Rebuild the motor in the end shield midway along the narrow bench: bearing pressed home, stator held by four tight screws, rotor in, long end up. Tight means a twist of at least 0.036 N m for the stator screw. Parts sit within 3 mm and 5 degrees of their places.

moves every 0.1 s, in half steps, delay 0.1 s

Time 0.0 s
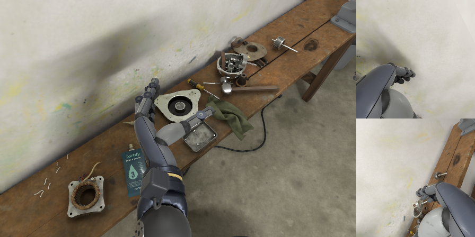C558 R621633357404497529528518594096t515488623i521606624m504606625r487607622l472604602e648656244 L498592315555503583583496445096t515512623i521394624m504394625r487393622l472396602e460655226

hold
R481502495507494495500 L491510493498504510500
R453506487517486488500 L476526480494508522500
R432506483523480483500 L466536471494510531500
R427508481524478481500 L462538468493512534500
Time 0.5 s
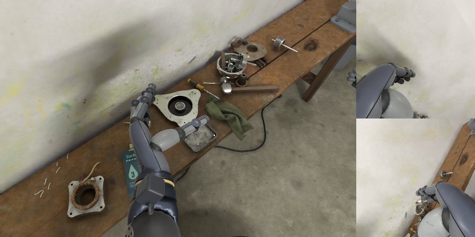C558 R613634355402502521521507598096t515488623i521606624m504606625r487607622l472604602e645659246 L494597312558514581581505441096t515512623i521394624m504394625r487393622l472396602e453653216

R429508481523478482500 L463538470493514534500
R431508482523478482500 L467538473493514534500
R429508482524478481500 L467538473493512534500
R429508481524478481500 L466540471493512534500e457444416
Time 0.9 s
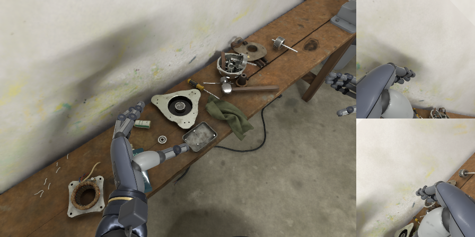C558 R597637350401513506504487599096t515488623i521606624m504606625r487607622l472604602e641662249 L486606305559533574571521433096t515512623i521394624m504394625r487393622l472396602e442644198

R429508481523478482500 L466540471493512534500
R429508481523478482500 L466538471493512534500
R429508482525478483500 L468538470491512534500
R429508482525478483500 L468540472491512534500
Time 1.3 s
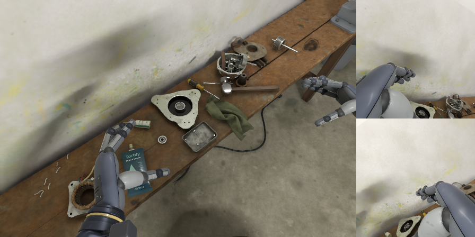C558 R582639345404526493485470594096t515488623i521606624m504606625r487607622l472604602e638665253 L479615299555552566558533426096t515512623i521394624m504394625r487393622l472396602e435631182

R427508481524478481500 L467540473493512534500
R427508481523478482500 L467540473493512534500
R429506481523478482500 L468538470493512534500
R429506481524480481500 L470538471493512534500
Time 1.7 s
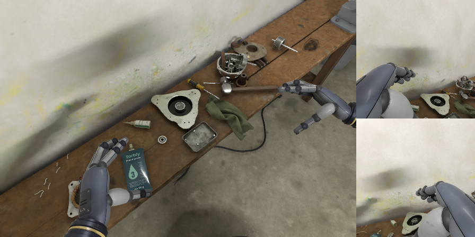C558 R566641341410541484465458584096t515488623i521606624m504606625r487607622l472604602e637666260 L472625292545568558541542419096t515512623i521394624m504394625r487393622l472396602e433619170

R429508481524480481500 L468540472493512534500
R428508479523478483500 L468540472493512534500
R426508479523478483500 L468540472491512534500
R426508479524478481500 L470542471491512534500
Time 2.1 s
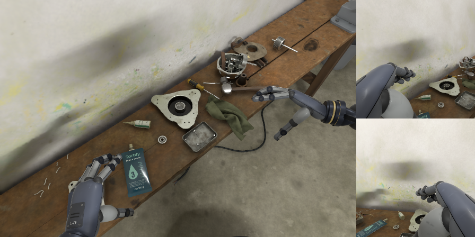C558 R551644336420556479447450568096t515488623i521606624m504606625r487607622l472604602e636666269 L464634286531581550523545413096t515512623i521394624m504394625r487393622l472396602e433610164

R428506479524478481500 L470542471493512534500
R428506479525480483500 L470542471493512534500
R428506479525480483500 L470540471493512534500
R426506479523478482500 L470542471491512534500
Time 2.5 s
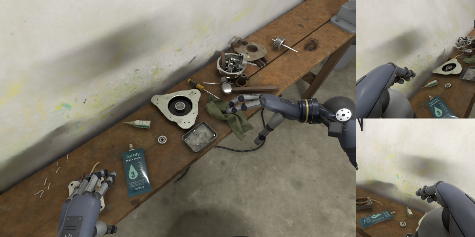C558 R535646331432570479430447549096t515488623i521606624m504606625r487607622l472604602e633666283 L457643280514589543503543410096t515512623i521394624m504394625r487393622l472396602e435605159

R426508479523478482500 L470542471491512534500
R426508479523480483500 L468542472493512534500
R427508477525480483500e444498561 L477532477493510525500
R427508477525478483500e434496559 L491514489
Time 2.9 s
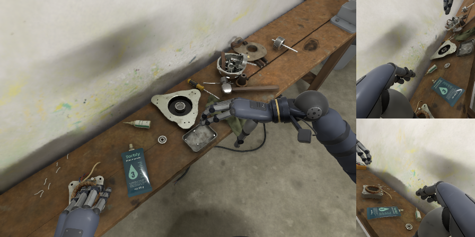C558 R520648327446582482417451527096t515488623i521606624m504606625r487607622l472604602e624665298 L451651274496593537486537408096t515512623i521394624m504394625r487393622l472396602e436602156

R445504484518484486500
R475502493
hold
hold
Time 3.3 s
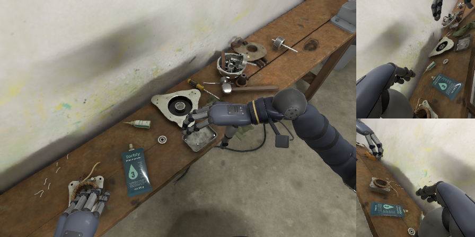C558 R513649325453587486412455517096t515488623i521606624m504606625r487607622l472604602e617664303 L450652273496593537486536408096t515512623i521394624m504394625r487393622l472396602e436602156

hold
B500500498
B500500491
B500500481
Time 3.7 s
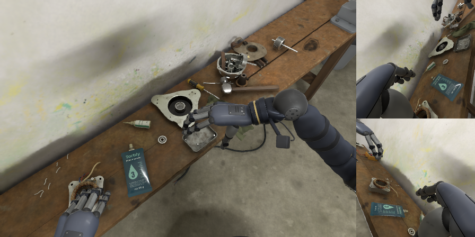C558 R514649325452587486413455518096t515488623i521606624m504606625r487607622l472604602e618664303 L451652274496593537485536408096t515512623i521394624m504394625r487393622l472396602e435602157

B500500471
R503500501 L502500504 B500500463
B500500455
B500500447
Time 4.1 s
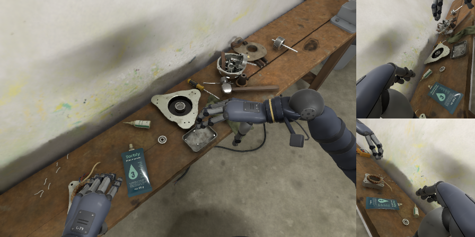C558 R526649330451587491415455527096t515488623i521606624m504606625r487607622l472604602e627664296 L458652286500593537475536410096t515512623i521394624m504394625r487393622l472396602e430602171

R503500501 B500500440
B500500434
B500500429
B500500424
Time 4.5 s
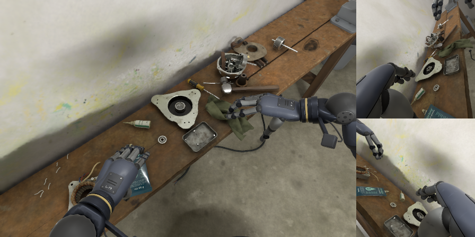C558 R549649335450587501422455543096t515488623i521606624m504606625r487607622l472604602e641664283 L473652305507593536458536416096t515512623i521394624m504394625r487393622l472396602e423602197

B500500421
L503498501 B500500419
B500500418
B500500417
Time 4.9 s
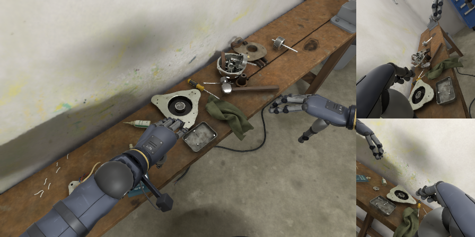C558 R577649335452587513435455561096t515488623i521606624m504606625r487607622l472604602e655664262 L497652324516593534440536429096t515512623i521394624m504394625r487393622l472396602e423603231

B500500418
B500500420
B500500423
B500500427
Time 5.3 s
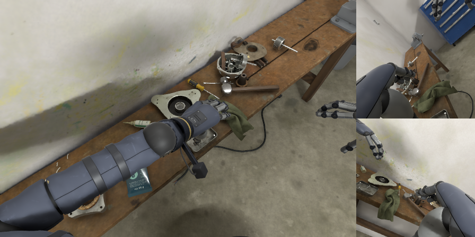C558 R605649328456587524451455574096t515488623i521606624m504606625r487607622l472604602e663664239 L525652336523593529424536445096t515512623i521394624m504394625r487393622l472396602e430603264

B500500433
B500500439
L497500499 B500500446
B500500453
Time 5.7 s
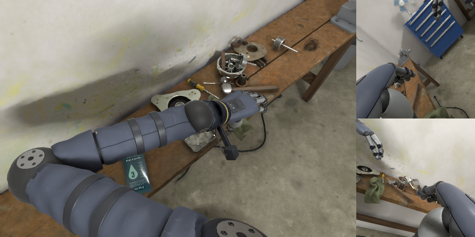C558 R625649318461587531466455582096t515488623i521606624m504606625r487607622l472604602e665664220 L548652341528593524416536460096t515512623i521394624m504394625r487393622l472396602e442602288

B500500462
B500500470
R498498501 L498500501 B500500479
B500500488
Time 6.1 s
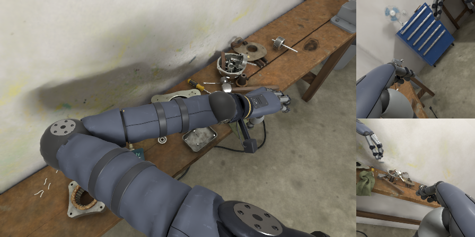C558 R634649312464587535474455585096t515488623i521606624m504606625r487607622l472604602e665664210 L559652342530593521412536468096t515512623i521394624m504394625r487393622l472396602e449602299

R498500501 L497500499 B502500496
R498500501 L497500499 B509500500
B520500501
L502502506500500500500 B531500500
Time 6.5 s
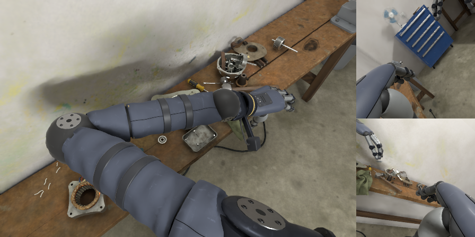C558 R636649314465587536474454585096t515488623i521606624m504606625r487607622l472604602e666664213 L561651345531593522412536469096t515512623i521394624m504394625r487393622l472396602e451602303

B541500500
B550500500
B557500499
B562500499
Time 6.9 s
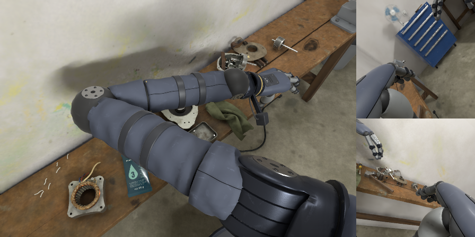C558 R645649333465587535474455585096t515488623i521606624m504606625r487607622l472604602e675664232 L570651364531593522412536469096t515512623i521394624m504394625r487393622l472396602e460602322

B566500499
B568500499
B567500499
B564500499
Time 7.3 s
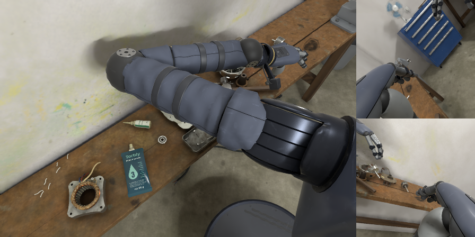C558 R658649359465587535474455586096t515488623i521606624m504606625r487607622l472604602e687664257 L583652391531593521412536469096t515512623i521394624m504394625r487393622l472396602e472602348

B560500499
B555500499
B547500499
B538500499
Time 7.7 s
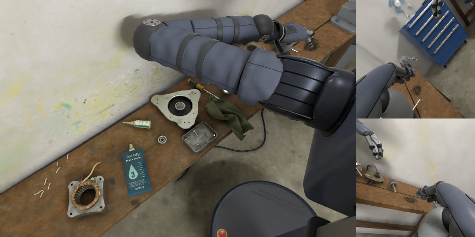C558 R668649381465587535475455586096t515488623i521606624m504606625r487607622l472604602e697664278 L593652412531593521412536470096t515512623i521394624m504394625r487393622l472396602e482602370

B528500499
B516500500
hold
B500500506
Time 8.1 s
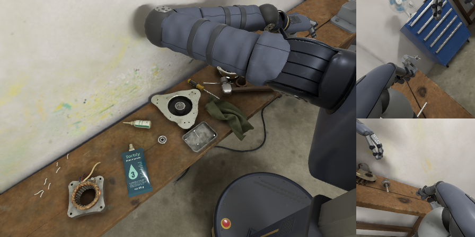C558 R672650388465587535475455586096t515488623i521606624m504606625r487607622l472604602e701664286 L597652420531593521412536470096t515512623i521394624m504394625r487393622l472396602e486602377

B500500514
B500500524
R500502504500498500500 L499502503 B500500532
B500500540
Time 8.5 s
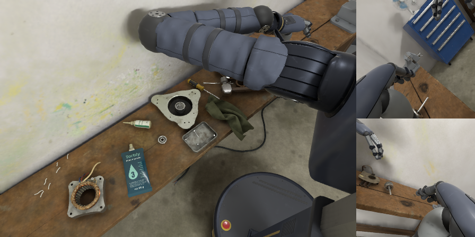C558 R666649392463587533469455584096t515488623i521606624m504606625r487607622l472604602e701664292 L589652419529593523414536464096t515512623i521394624m504394625r487393622l472396602e481602370

R497498499 L497500497 B500500547
B500500554
R498500501 B500500561
B500500567
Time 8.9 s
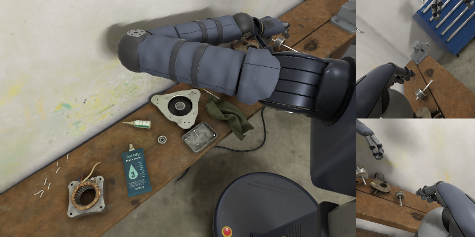C558 R649649401458587527456455578096t515488623i521606624m504606625r487607622l472604602e700664308 L569652416525593528420536451096t515512623i521394624m504394625r487393622l472396602e470602350

B500500571
B500500575
B500500579
B500500582
